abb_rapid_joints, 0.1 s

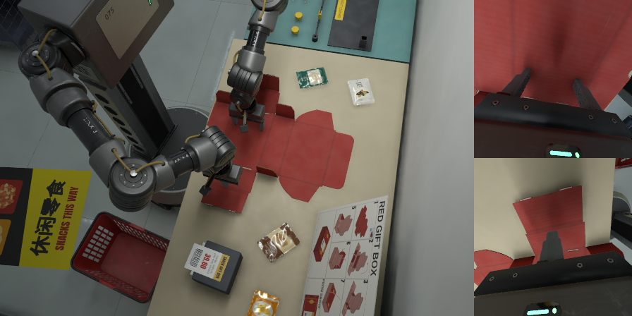R joints 84 28 -109 98 -70 -9 59, 497 -215 62, 1 -1 -100, -98 -19 0, 0. L joints 82 -1 -118 87 -62 -7 99, 453 21 15, 0 0 -100, -98 -18 0, 84. Torso joints 814. Base. Camera 838 -539 1288, -26 31 -91, 88 47 -9
T_ROB_R: MoveAbsJ [83.7,28.1,-108.6,97.9,-69.8,-8.7,58.5], vmax, fine, tool0;
T_ROB_R: g_MoveTo 0.0;
T_ROB_L: MoveAbsJ [81.8,-1.2,-118.0,87.2,-62.0,-6.7,99.4], vmax, fine, tool0;
T_ROB_L: g_MoveTo 84.1;
Set_torso [814.0];
Set_base [0.0,0.0,0.0];

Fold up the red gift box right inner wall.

T_ROB_R: MoveAbsJ [82.2,28.9,-109.3,95.6,-68.1,-9.2,55.2], vmax, fine, tool0;
T_ROB_R: g_MoveTo 0.3;
T_ROB_L: MoveAbsJ [80.9,-1.4,-118.6,85.8,-61.1,-6.9,98.4], vmax, fine, tool0;
T_ROB_L: g_MoveTo 84.6;
Set_torso [813.2];
Set_base [-0.1,0.0,0.0];
